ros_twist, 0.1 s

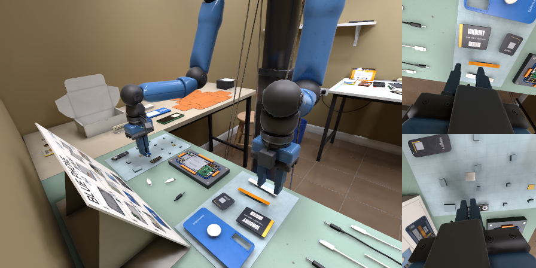R 540 -199 854, 0 0 -100, -100 -9 0, 8. L 451 282 903, 0 0 -100, 0 -100 0, 34. Base. Camera 834 442 1252, -61 -64 -46, -70 71 -6

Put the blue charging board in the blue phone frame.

right_twist: {linear: {x: -0.184, y: 0.184, z: 0.002}, angular: {x: -0.01, y: -0.02, z: -0.16}}
right_gripper: {position: 0.005}
left_twist: {linear: {x: 0.000, y: 0.000, z: 0.000}, angular: {x: 0.00, y: 0.00, z: 0.00}}
left_gripper: {position: 0.034}
cmd_vel: {linear: {x: 0.000, y: 0.000}, angular: {z: 0.00}}
